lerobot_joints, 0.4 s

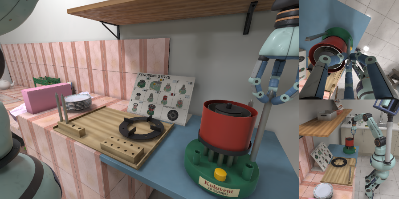R joints 52 36 73 6 67 135, 365 -466 308, 0 0 -100, -99 15 0, 7, tips 0 -13 146, 8 5 145, -11 5 145. Torso joints 288. Base. Camera -50 -365 406, 83 45 -32, 48 -88 1
{"j1.pos": 52.0, "j2.pos": 36.0, "j3.pos": 72.7, "j4.pos": 6.1, "j5.pos": 66.9, "j6.pos": 134.6, "grip.pos": 5, "thumb_x.pos": 0.0, "thumb_y.pos": -13.2, "thumb_z.pos": 145.5, "index_x.pos": 8.3, "index_y.pos": 4.6, "index_z.pos": 144.8, "middle_x.pos": -11.3, "middle_y.pos": 5.4, "middle_z.pos": 145.0, "t1.pos": 287.8, "forward.pos": 0.0, "left.pos": 0.0, "turn_left.pos": 0.0}

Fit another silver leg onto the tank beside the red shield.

{"j1.pos": 51.8, "j2.pos": 35.6, "j3.pos": 73.8, "j4.pos": 6.2, "j5.pos": 66.1, "j6.pos": 134.6, "grip.pos": 3, "thumb_x.pos": -1.0, "thumb_y.pos": 5.1, "thumb_z.pos": 134.5, "index_x.pos": -6.8, "index_y.pos": -6.3, "index_z.pos": 133.8, "middle_x.pos": 9.7, "middle_y.pos": -10.6, "middle_z.pos": 129.0, "t1.pos": 287.8, "forward.pos": -0.1, "left.pos": 0.2, "turn_left.pos": 0.0}
